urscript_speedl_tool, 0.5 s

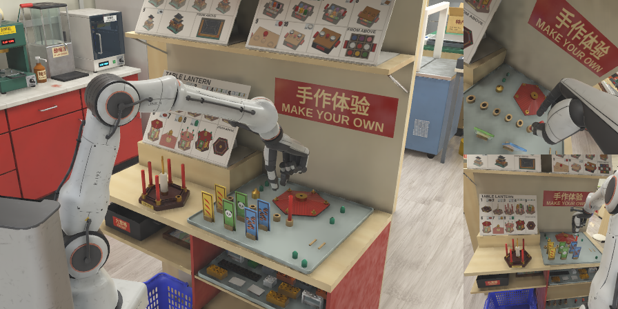R 147 677 1364, -2 100 1, 68 1 73, 6, tips 21 46 177, 22 86 178, 9 62 105, -14 57 94, -30 55 85. Base. Camera 831, 0 39 92, 100 0 0

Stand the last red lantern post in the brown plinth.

speedl(in_tool([-0.059, 0.032, 0.015, 0.01, -0.01, 0.01]), a=5)
rq_move(243)
set_thumb([0.000, 0.000, 0.000])
set_index([0.000, 0.000, 0.000])
set_middle([0.000, 0.000, 0.000])
set_ring([0.000, 0.000, 0.000])
set_little([0.000, 0.000, 0.000])
set_base([0.000, 0.000, 0.000])
